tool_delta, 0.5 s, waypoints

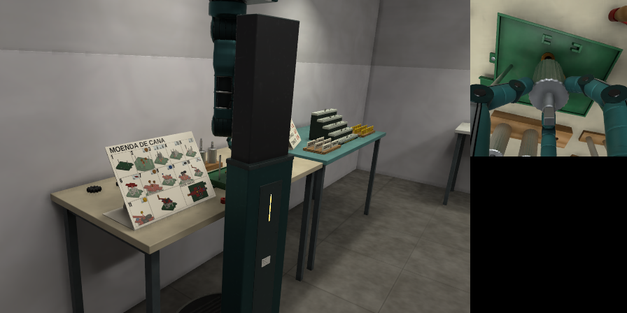R 39 420 1626, 0 100 0, -79 0 -61, 43, tips 0 -29 152, 26 15 152, -25 15 152. Base. Camera 576, 1 27 96, 100 -4 0

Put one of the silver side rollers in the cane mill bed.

R508494504501500500485t500530485i465478476m534479477 B500500500
